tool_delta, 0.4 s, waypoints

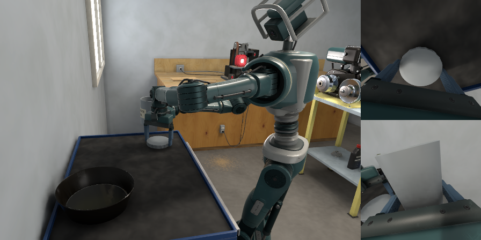R -143 410 1176, -84 12 -53, -54 -1 84, 89. L -80 462 1019, -1 100 0, -93 -1 35, 98. Camera 483, 1 34 94, 100 -3 0

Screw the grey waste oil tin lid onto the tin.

R501500500500500500485 L495505423500500495486
